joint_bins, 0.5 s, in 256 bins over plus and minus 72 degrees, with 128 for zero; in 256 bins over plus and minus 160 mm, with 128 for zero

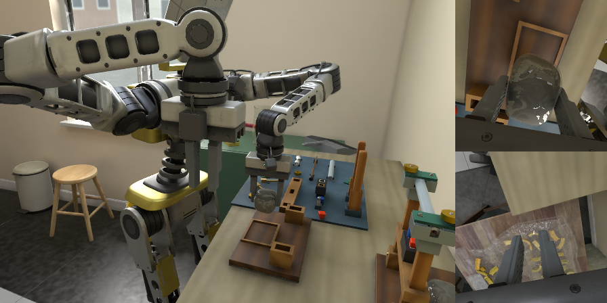R joints 142 61 -123 100 -65 99 -73, 401 -330 323, 0 0 -100, 95 30 0, 20. L joints 102 16 -106 116 -85 73 27, 320 9 122, 0 0 -100, -94 -34 0, 56. Torso joints 463. Base. Camera 696 -662 532, -57 75 -34, 79 61 2

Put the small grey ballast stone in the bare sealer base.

128 128 128 128 128 128 128 46 118 120 120 121 116 121 132 107 128 128 128 128
